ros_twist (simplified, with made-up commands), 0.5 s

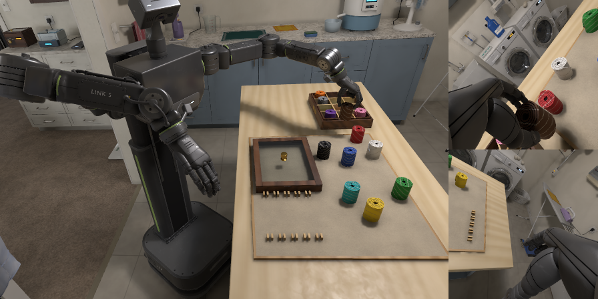R 503 -265 270, 0 0 -100, 100 0 0, 81, tips 13 -10 103, 18 89 104, 3 90 105, -11 90 102, -24 88 86. L 559 496 152, 0 0 -100, -94 -34 0, 44, tips 12 -11 104, 20 -68 106, 5 -68 105, -9 -36 47, -18 -35 43. Base. Camera 903 -594 723, -56 58 -59, 75 66 -7

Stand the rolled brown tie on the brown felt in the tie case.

right_twist: {linear: {x: 0.000, y: 0.001, z: 0.000}, angular: {x: 0.00, y: 0.00, z: 0.00}}
right_gripper: {position: 0.081}
right_thumb: {thumb_x: 0.000, thumb_y: 0.000, thumb_z: 0.000}
right_index: {index_x: 0.000, index_y: 0.000, index_z: 0.000}
right_middle: {middle_x: 0.000, middle_y: 0.000, middle_z: 0.000}
right_ring: {ring_x: 0.000, ring_y: 0.000, ring_z: 0.000}
right_little: {little_x: 0.000, little_y: 0.000, little_z: 0.000}
left_twist: {linear: {x: -0.031, y: 0.242, z: -0.004}, angular: {x: -0.01, y: 0.00, z: 0.47}}
left_gripper: {position: 0.029}
left_thumb: {thumb_x: 0.003, thumb_y: -0.002, thumb_z: -0.001}
left_index: {index_x: 0.000, index_y: 0.000, index_z: 0.000}
left_middle: {middle_x: 0.000, middle_y: 0.000, middle_z: 0.000}
left_ring: {ring_x: 0.000, ring_y: 0.000, ring_z: 0.000}
left_little: {little_x: 0.000, little_y: 0.000, little_z: 0.000}
cmd_vel: {linear: {x: 0.000, y: 0.000}, angular: {z: 0.000}}
